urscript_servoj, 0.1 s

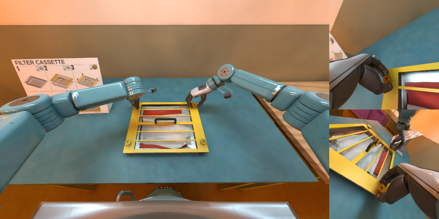R joints 80 35 -83 65 112 -62 -63, 563 -171 59, 0 0 -100, 13 99 0, 29, tips 15 24 124, 24 69 125, 7 69 125. L joints 77 28 -85 93 37 -94 101, 559 166 59, 0 0 -100, -80 -60 0, 30, tips 14 -24 124, 23 -69 126, 7 -69 125. Torso joints 329. Base. Head 0 50. Camera 137 0 521, 64 0 -77, 0 -100 0
servoj([1.3945, 0.6117, -1.4489, 1.1410, 1.9463, -1.0786, -1.0956]) # right
rq_move(177) # right
set_thumb([0.015, 0.024, 0.124]) # right
set_index([0.024, 0.069, 0.125]) # right
set_middle([0.007, 0.069, 0.125]) # right
servoj([1.3432, 0.4843, -1.4819, 1.6217, 0.6402, -1.6490, 1.7686]) # left
rq_move(176) # left
set_thumb([0.014, -0.024, 0.124]) # left
set_index([0.023, -0.069, 0.126]) # left
set_middle([0.007, -0.069, 0.125]) # left
set_torso([0.329])
set_base([0.000, 0.000, 0.0000])
set_head([0.0005, 0.8715])

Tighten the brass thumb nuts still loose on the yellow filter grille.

servoj([1.4066, 0.4490, -1.4037, 0.8395, 2.0069, -1.3693, -1.5187]) # right
rq_move(178) # right
set_index([0.024, 0.068, 0.125]) # right
set_middle([0.007, 0.068, 0.125]) # right
servoj([1.3191, 0.3597, -1.4232, 1.4650, 0.6495, -1.8480, 1.9855]) # left
rq_move(175) # left
set_thumb([0.014, -0.024, 0.125]) # left
set_index([0.023, -0.070, 0.126]) # left
set_head([-0.0024, 0.8717])
